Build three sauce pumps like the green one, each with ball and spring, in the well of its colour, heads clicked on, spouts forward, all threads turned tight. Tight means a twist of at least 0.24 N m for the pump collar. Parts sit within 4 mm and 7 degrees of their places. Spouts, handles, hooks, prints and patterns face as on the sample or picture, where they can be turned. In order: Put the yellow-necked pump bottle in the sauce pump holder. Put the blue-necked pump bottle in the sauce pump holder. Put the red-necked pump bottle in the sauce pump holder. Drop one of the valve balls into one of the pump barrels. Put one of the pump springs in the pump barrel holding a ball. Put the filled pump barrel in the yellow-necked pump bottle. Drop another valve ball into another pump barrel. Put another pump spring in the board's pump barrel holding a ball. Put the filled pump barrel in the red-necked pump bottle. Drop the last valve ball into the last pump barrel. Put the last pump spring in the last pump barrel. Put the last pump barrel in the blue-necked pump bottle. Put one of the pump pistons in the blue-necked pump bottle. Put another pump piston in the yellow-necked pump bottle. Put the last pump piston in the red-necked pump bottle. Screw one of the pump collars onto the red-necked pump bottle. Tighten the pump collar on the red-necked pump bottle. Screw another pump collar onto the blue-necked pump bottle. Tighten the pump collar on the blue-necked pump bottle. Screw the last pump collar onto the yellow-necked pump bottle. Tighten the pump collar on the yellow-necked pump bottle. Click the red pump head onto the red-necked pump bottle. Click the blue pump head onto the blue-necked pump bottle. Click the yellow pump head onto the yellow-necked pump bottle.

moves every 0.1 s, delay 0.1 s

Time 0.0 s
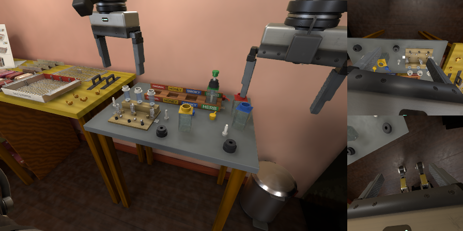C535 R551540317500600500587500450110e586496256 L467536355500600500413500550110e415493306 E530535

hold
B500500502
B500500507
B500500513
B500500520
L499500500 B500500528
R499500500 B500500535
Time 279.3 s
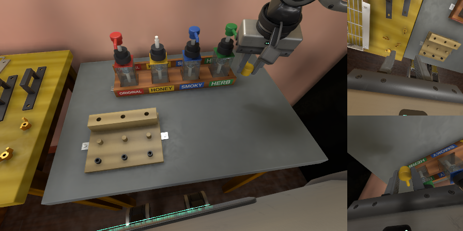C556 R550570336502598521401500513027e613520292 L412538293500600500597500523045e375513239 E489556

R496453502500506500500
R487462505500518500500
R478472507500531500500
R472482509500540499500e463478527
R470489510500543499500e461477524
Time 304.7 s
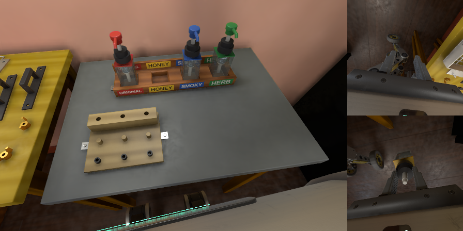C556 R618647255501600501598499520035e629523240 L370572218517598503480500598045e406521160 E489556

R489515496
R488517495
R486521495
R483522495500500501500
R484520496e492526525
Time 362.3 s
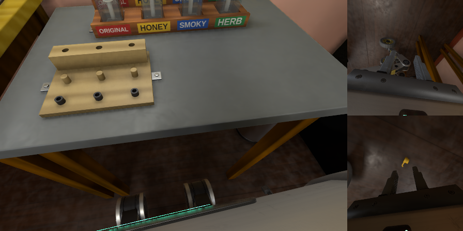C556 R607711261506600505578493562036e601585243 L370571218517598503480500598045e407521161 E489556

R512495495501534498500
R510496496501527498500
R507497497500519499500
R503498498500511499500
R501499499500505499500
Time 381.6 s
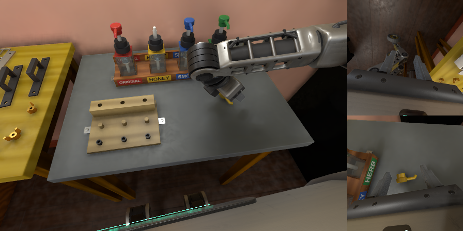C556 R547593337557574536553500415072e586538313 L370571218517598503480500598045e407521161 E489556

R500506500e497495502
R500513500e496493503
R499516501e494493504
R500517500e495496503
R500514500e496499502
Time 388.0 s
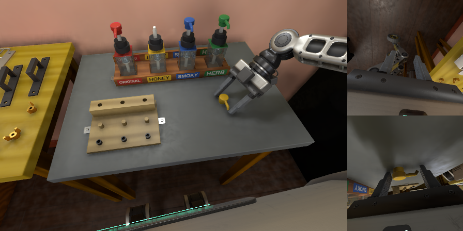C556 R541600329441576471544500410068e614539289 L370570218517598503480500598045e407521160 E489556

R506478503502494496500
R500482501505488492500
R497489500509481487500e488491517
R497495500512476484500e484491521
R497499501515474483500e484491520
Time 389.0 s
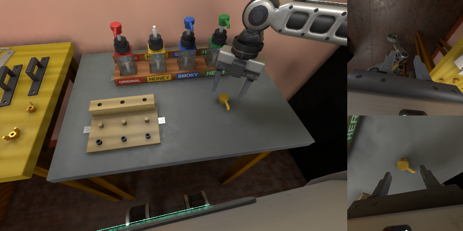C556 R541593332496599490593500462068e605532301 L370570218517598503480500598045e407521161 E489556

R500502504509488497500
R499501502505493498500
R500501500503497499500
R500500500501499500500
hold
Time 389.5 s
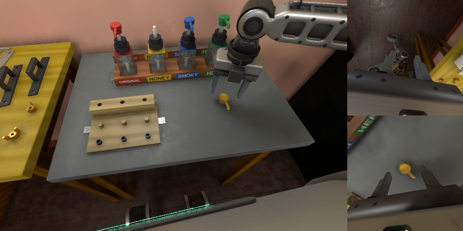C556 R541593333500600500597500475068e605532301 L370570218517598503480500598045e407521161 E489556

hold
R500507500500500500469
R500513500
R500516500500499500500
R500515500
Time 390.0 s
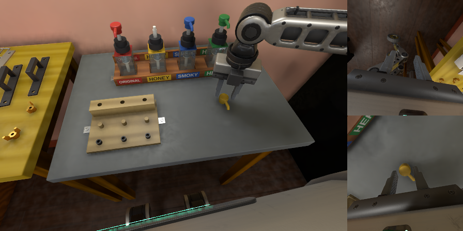C556 R541598334500600500597500475037e605534301 L370570218517598503480500598045e407521161 E489556

R500512500
R500508500
R500504500
hold
hold
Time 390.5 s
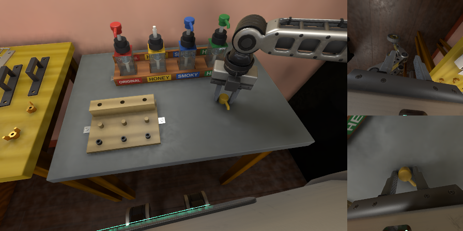C556 R541601334500600500597500475037e605535301 L370570218517598503480500598045e407521161 E489556

R500500500500500500462
hold
hold
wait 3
R499489500
R497476500
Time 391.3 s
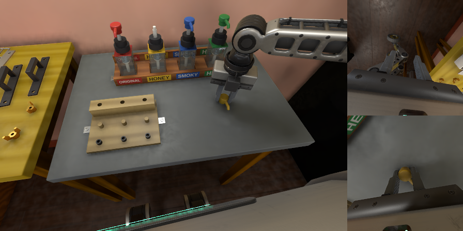C556 R541601334500600500597500475027e604535301 L370570218517598503480500598045e407521161 E489556

R489463499
R480455498500501500500e487483512
R472453499e481480517
R467456500e473482520
R463459502499501500500e468483521
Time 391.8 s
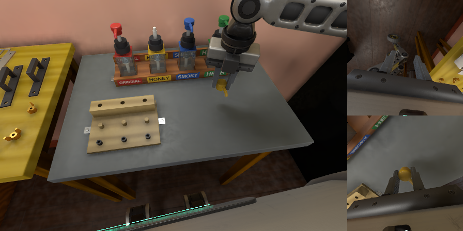C556 R532580333500600500597500475027e597527308 L370570218517598503480500598045e407521161 E489556

R461460505
R460463509500501500500
R460464513
R460466518500501500500
R461469523
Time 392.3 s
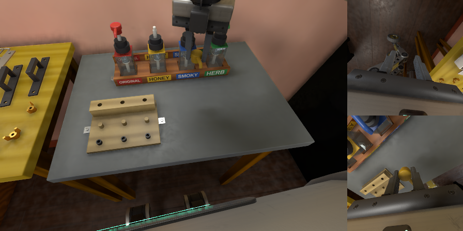C556 R513561337500600500596500473027e580519316 L370570218517598503480500598045e407521161 E489556

R463473529501501500500
R466476534
R470482538501501501500
R474488540501502501500
R480498537
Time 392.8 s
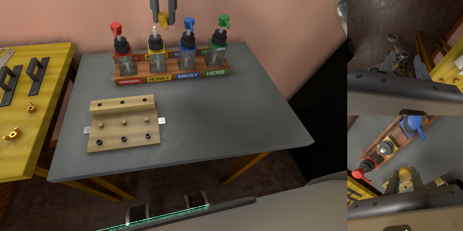C556 R494547352500600499596500472027e554511319 L370570218517598503480500598045e407521161 E489556

R486508532
R492513523
R497514512
R500510505
hold
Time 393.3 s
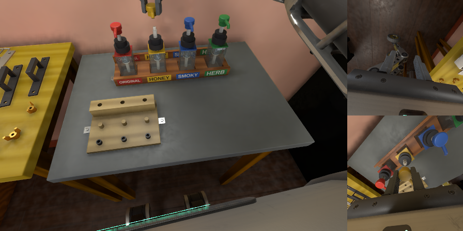C556 R486551366500600500595500470027e537512317 L370570218517598503480500598045e407521161 E489556

hold
hold
R501507500
R501514500e505504503
R501515501
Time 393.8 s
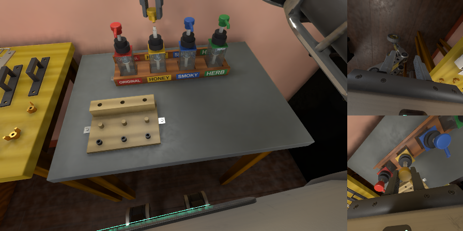C556 R487553366500600500595500470027e537513317 L370570218517598503480500598045e407521161 E489556

R500511501
R500506500
hold
hold
R500501500
R501502500
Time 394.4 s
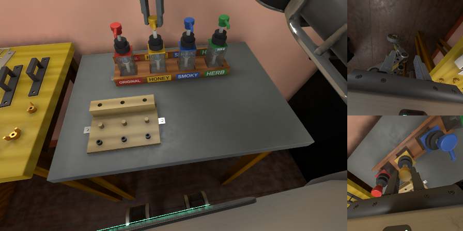C556 R487557366500600500595500470027e539515318 L370570218517598503480500598045e407521161 E489556

R501503500
R500504500
R500505500
R500507500
R500509500
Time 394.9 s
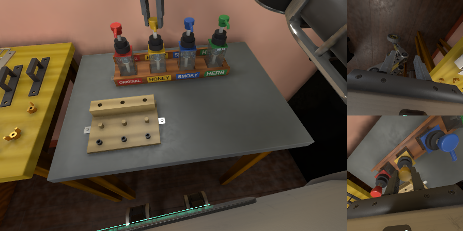C556 R487558366500600500595500470027e539516318 L370570218517598504480500598045e407521161 E489556

R500511500
R500514500
R500517501
R500517500499499499500
R500519500
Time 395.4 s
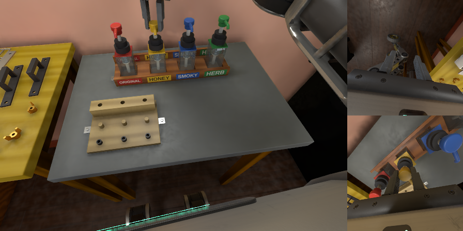C556 R487560367499600501595501470027e540517319 L370571218517598504480500598045e407521161 E489556

hold
hold
R501510501
R501502501
R500500500
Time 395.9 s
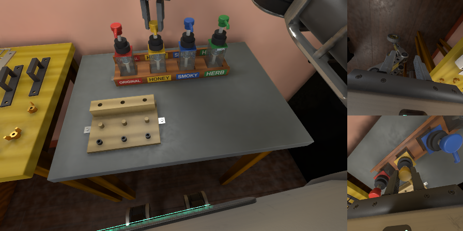C556 R487560366500600500596500471027e539517318 L370571218517598504480500598045e407521161 E489556

hold
hold
hold
R500500500500500500510
hold
hold
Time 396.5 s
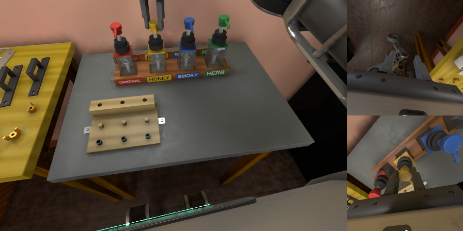C556 R487560366500600500596500471037e539517318 L370570218517598503480500598045e407521161 E489556

hold
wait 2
R500491500
R500480499
R501471492
R503468482e513482499
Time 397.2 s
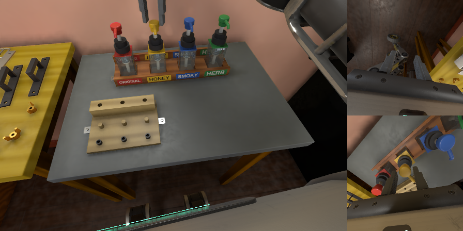C556 R487555366500600500596500471037e538515318 L370570218517598503480500598045e407521160 E489556

R505468473e522482500
R505473467e525486500
R505481467e523490500
R504488472e518491499
R503494481e512492498
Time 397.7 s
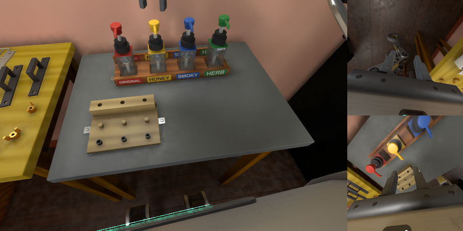C556 R489540349500600501596500471037e551506317 L370570218517598503480500598045e407521161 E489556

R501499489e507493498
R500502495
R500501499
hold
hold
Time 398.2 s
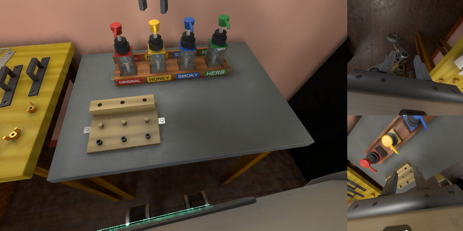C556 R490540347500600500596500471037e553504317 L370570218517598503480500598045e407521161 E489556

hold
hold
hold
hold
hold
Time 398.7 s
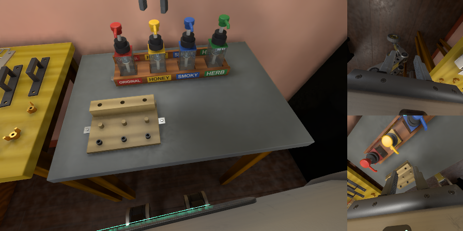C556 R490540347500600500596500471037e553504317 L370570218517598503480500598045e407521161 E489556

hold
hold
hold
hold
hold
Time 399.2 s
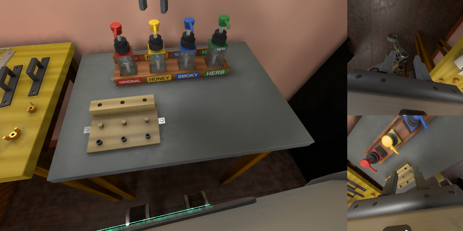C556 R490540347500600500596500471037e553504317 L370570218517598503480500598045e407521161 E489556

done
